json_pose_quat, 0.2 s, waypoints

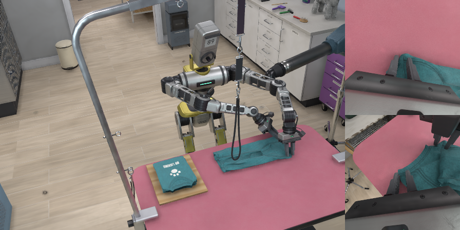R 488 306 918, 47 60 -65, 81 -58 5, 18. L 644 296 917, 32 -3 -95, 7 -100 6, 22. Base. Camera 1882 -550 2189, -81 15 -57, 23 97 -8
{"right": {"position": [0.488, 0.306, 0.918], "rotation": [0.169, -0.803, -0.425, -0.382], "gripper": 0.018}, "left": {"position": [0.644, 0.296, 0.917], "rotation": [0.024, 0.986, 0.040, 0.161], "gripper": 0.022}, "base": [0.000, 0.000, 0.000]}

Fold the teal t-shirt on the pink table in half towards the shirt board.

{"right": {"position": [0.490, 0.304, 0.914], "rotation": [0.169, -0.803, -0.426, -0.380], "gripper": 0.013}, "left": {"position": [0.644, 0.293, 0.914], "rotation": [0.024, 0.986, 0.039, 0.158], "gripper": 0.014}}
